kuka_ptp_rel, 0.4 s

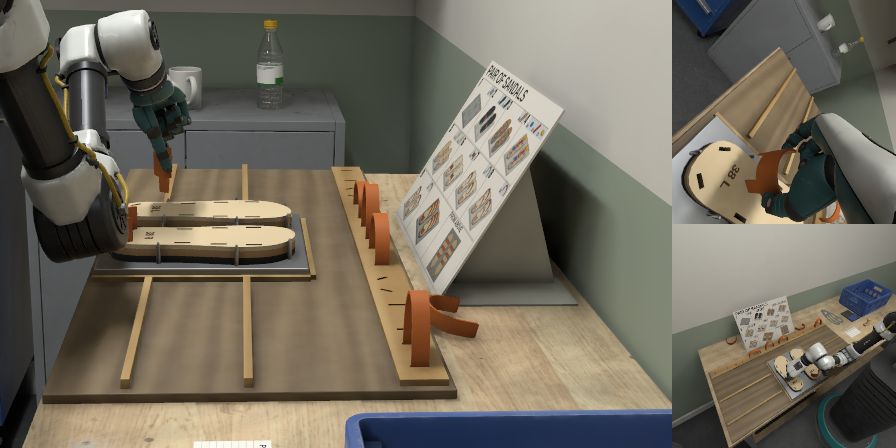R joints 17 15 113 1 -92 -8, 485 -345 128, 0 -31 -95, 100 5 -2, 36, tips 16 12 125, 16 80 125, 6 45 63, -10 43 56, -22 42 51. Torso joints 444. Base. Camera -1181 -465 525, 95 -8 -29, -8 -100 3

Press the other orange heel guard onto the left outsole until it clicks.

PTP_REL {A1 -3.52, A2 -7.20, A3 2.19, A4 -7.58, A5 1.69, A6 -0.17}
GRIP(20.4)
